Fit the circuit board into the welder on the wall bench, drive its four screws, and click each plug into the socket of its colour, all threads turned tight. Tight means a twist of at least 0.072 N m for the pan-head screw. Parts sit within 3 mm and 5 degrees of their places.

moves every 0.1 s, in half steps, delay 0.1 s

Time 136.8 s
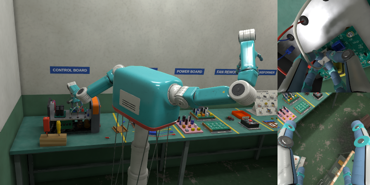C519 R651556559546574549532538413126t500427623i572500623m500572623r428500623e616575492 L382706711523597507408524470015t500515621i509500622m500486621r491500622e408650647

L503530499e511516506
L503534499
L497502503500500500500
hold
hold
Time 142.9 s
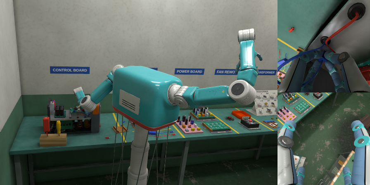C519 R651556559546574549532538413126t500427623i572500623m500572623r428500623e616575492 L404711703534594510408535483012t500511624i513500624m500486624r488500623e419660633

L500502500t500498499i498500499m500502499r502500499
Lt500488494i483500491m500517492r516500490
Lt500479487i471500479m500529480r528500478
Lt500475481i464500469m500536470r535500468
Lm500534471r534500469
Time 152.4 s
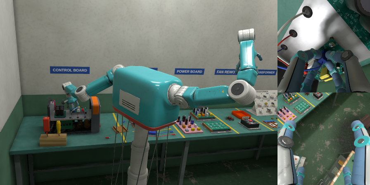C519 R651556559546574549533538413126t500427623i572500623m500572623r428500623e616575492 L373706709523597509406524477019t500516622i516500622m500483622r485500622e406647648

Lt500513501m500482501
Li507500500m500482501
Lt500503500m500482502
Lm500481503
Lm500480504
Lm500479504
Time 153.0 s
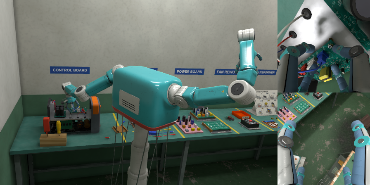C519 R650556559546574549533538413126t500427623i572500623m500572623r428500623e616575492 L372706709522597509406524476043t500532623i532500623m500475620r469500623e405646648

L507492505m500478504
L507472505502500501500m500477504
L507450505503500503500m500476503
L505436498502500511500m500488501
L502430494504498518500m500502500
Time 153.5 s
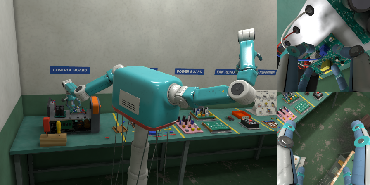C519 R651556560546574549533538413126t500427623i572500623m500572623r428500623e616575492 L373699709520597510405522477064t500532623i532500623m500454624r469500623e405645646

L504436489505498527500m500513499e501492449
L508444484507498534500m500514499e507498445
L510446482506498536500m500510499
L513448481507498534500e512500449
L514450479509498535500e520514456
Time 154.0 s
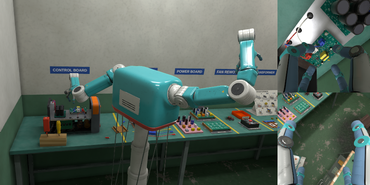C519 R651556559546574549532538413126t500427623i572500623m500572623r428500623e616575492 L374683705491598515403495475052t500532623i532500623m500466623r469500623e405642632

L514452477507498534500e524518462
L514452477506498532500m500501500
L516456480505498527500
L512468485503498516500
L505480491
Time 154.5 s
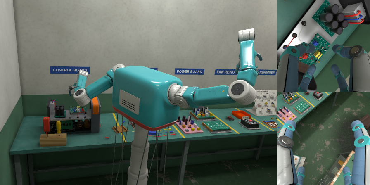C519 R651556559546574549532538413126t500427623i572500623m500572623r428500623e616575492 L377671700463591521409469472050t500532623i532500623m500468623r469500623e409644621

L501492496500500500500
hold
hold
hold
hold
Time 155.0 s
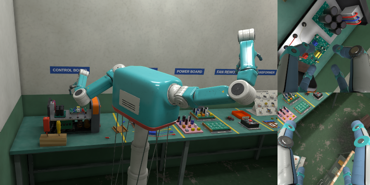C519 R651556559546574549533538413126t500427623i572500623m500572623r428500623e616575492 L378669699463590520409469472050t500532623i532500623m500468623r469500623e410643620

hold
hold
hold
hold
hold
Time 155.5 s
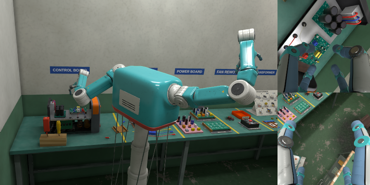C519 R651556559546574549533538413126t500427623i572500623m500572623r428500623e616575492 L378669699463590521409469472050t500532623i532500623m500468623r469500623e410643620

done
